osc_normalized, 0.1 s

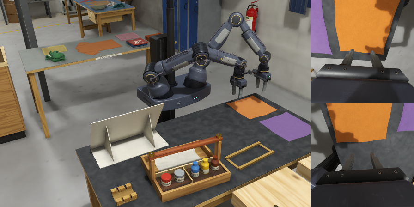R 333 285 137, 0 0 -100, 100 -8 0, 50. L 349 493 133, 0 -1 -100, -100 8 0, 50. Base. Camera 1599 -1061 1060, -76 43 -48, 51 86 -4

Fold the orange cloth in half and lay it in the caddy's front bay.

[0.000, 0.000, 0.000, 0.000, 0.000, 0.000, 0.09, 0.000, 0.000, 0.000, 0.000, 0.000, 0.000, 0.08, 0.000, 0.089, 0.000]
